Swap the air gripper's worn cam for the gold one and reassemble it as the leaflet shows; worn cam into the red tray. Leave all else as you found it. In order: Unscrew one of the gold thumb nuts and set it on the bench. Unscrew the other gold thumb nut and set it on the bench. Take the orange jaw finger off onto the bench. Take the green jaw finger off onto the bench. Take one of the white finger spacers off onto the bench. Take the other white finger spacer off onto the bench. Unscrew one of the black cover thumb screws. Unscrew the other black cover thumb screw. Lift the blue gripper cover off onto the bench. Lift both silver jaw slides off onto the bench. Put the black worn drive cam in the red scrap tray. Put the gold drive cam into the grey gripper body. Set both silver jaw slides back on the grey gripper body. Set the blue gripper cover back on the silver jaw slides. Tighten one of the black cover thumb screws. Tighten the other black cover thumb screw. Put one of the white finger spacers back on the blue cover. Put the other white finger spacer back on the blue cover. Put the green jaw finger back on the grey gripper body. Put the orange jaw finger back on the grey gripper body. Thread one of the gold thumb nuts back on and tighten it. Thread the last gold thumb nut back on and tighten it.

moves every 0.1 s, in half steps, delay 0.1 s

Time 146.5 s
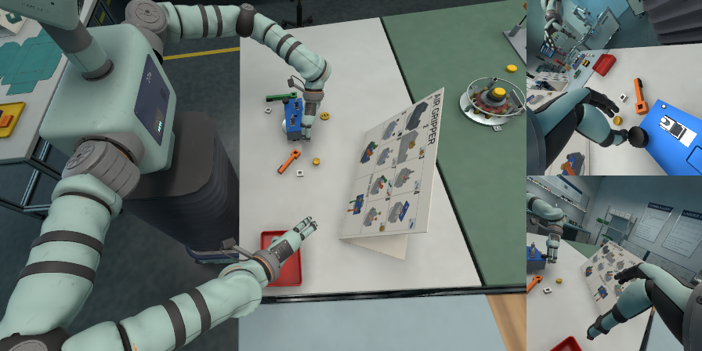C562 R497658290513585551587466535081t513490603i518589604m503590605e420585234 L513690386501600500517499599034t511481604i518435606m504435605e467633456

L485500528t502509501
L477498519t504507500
L473496507e492494516
L472496498t506500500e495494511
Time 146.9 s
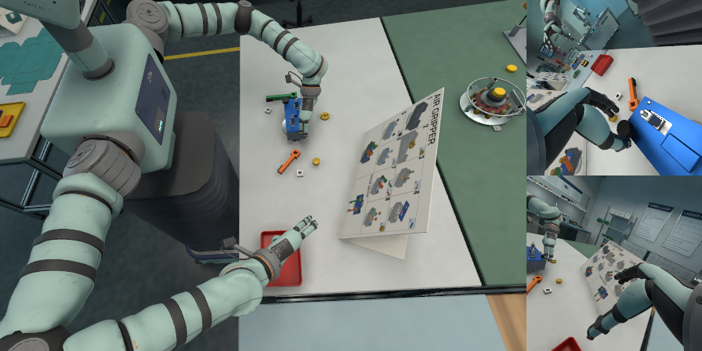C562 R497658291513585551587466535081t513490603i518589604m503590605e420585234 L511691391501600500517499599044t510492605i518435606m504435605e465633461

L476496487t504498500e500498503
L485498479t503496500
L494498475t501495500
L503498476t499494500
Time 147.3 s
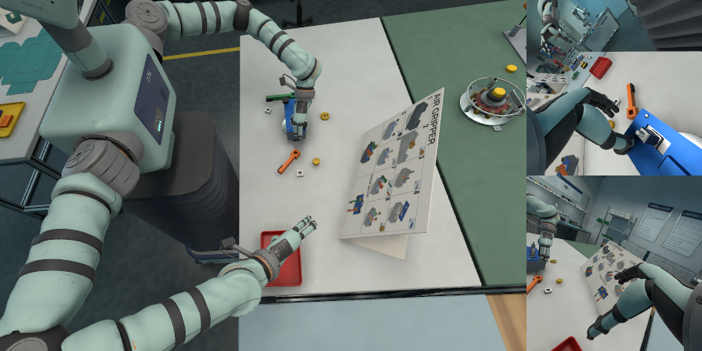C562 R497658290513585551587466535081t513490603i518589604m503590605e420585234 L506691387501600501517499599045t516492605i518435606m504435605e464632462

L511496480t497494500
L517496486t496494500
L522498497t494497500
L522498507t495499500
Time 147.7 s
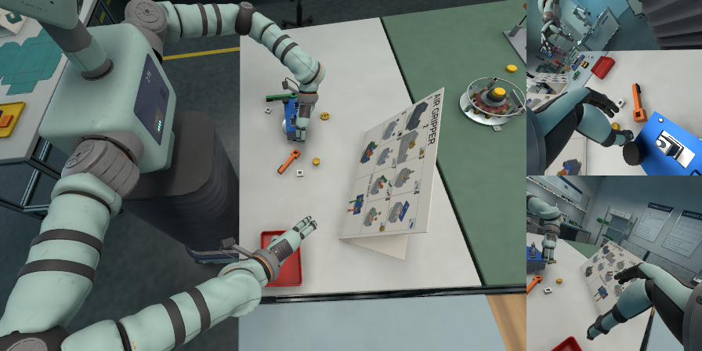C562 R497658290513585551587466535081t513490603i518589604m503590605e420585234 L509691383500600501517499599037t516484605i518435606m504435605e467632458

L519498516t495502500
L513498525t497503500
L502498528t499505500
L494498529
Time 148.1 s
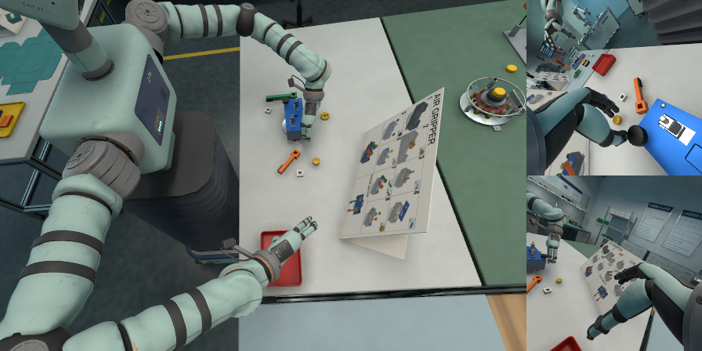C562 R497658290513585551587466535081t513490603i518589604m503590605e420585234 L513691386501600500517499599034t510481604i518435606m504435605e467632457

L484498526t502507500
L479498522t505507501
L485498523t507505501
L493498525t508502501
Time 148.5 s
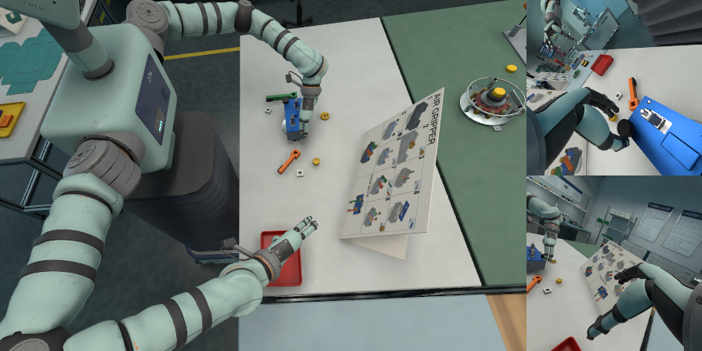C562 R497658290513585551587466535081t513490603i518589604m503590605e420585234 L511691391501600500517499599042t509489604i518435606m504435605e465632461

L497498517t503499500
Lt500497500
hold
hold
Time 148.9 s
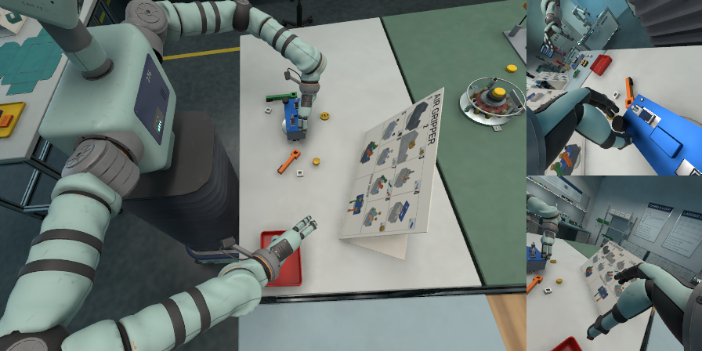C562 R497658290513585551587466535081t513490603i518589604m503590605e420585234 L511691394501600500517499599041t513489605i518435606m504435605e464632463

L497498490
L495496479
L487496482
L479496488
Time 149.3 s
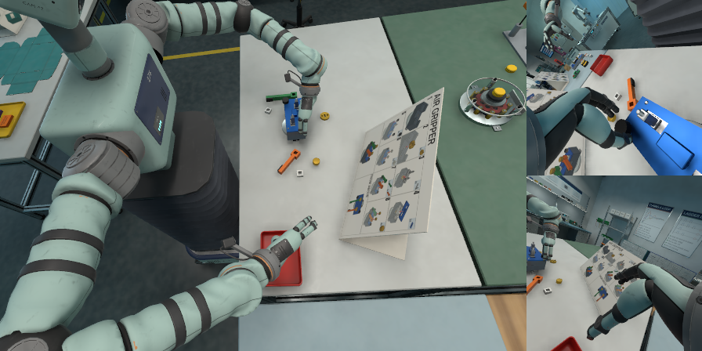C562 R497658290513585551587466535081t513490603i518589604m503590605e420585234 L511691391501600501517499599042t513490605i518435606m504435605e464632462

L478498486t501496500
L482498478t502493500
L490496473t501490500
L500496473t499488499
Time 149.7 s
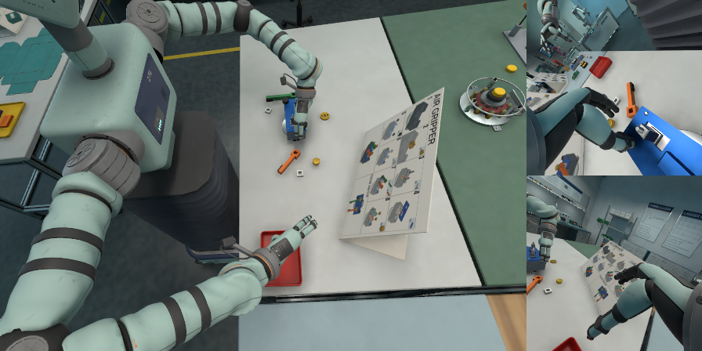C562 R497658291513585551587466535081t513490603i518589604m503590605e420585234 L507691388501600501517499599047t515494605i518435606m504435605e464633462

L510496476t497488499
L519496482t494491499
L523498494t493496499
L522498507t498502500
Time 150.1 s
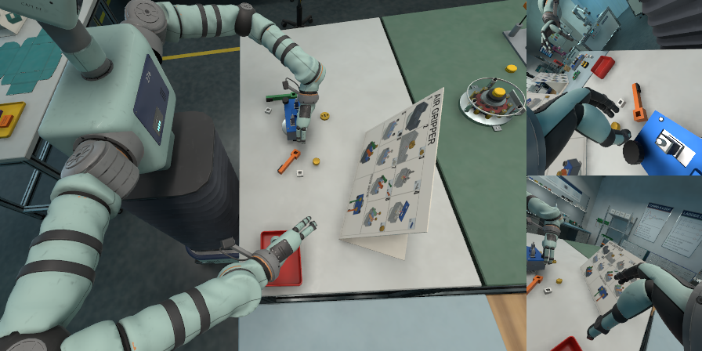C562 R497658290513585551587466535081t513490603i518589604m503590605e420585234 L510691383500600501517499599035t513482604i518435606m504435605e467633458

L514496517t500505501
L509496523
L501498526t501506501
L494498529t502508501
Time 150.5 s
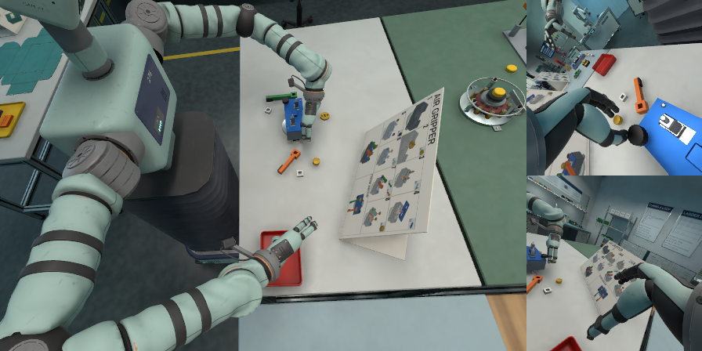C562 R497658290513585551587466535081t513490603i518589604m503590605e420585234 L514691386501600500517500598034t511481604i518435606m504435605e467633456

L486498525t503509501e492490520
L479498519t505508500e491492519
L473498510t507505500
L472498498t508501500
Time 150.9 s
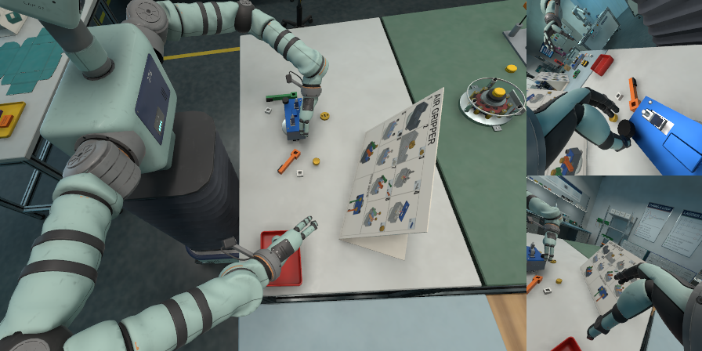C562 R497658291513585551587466535081t513490603i518589604m503590605e420585234 L511691391501600501517499598044t510491604i518435606m504435605e465632461

L476498487t505498500
L484496482t503496500
L495496476t500495500
L503498476t499495500
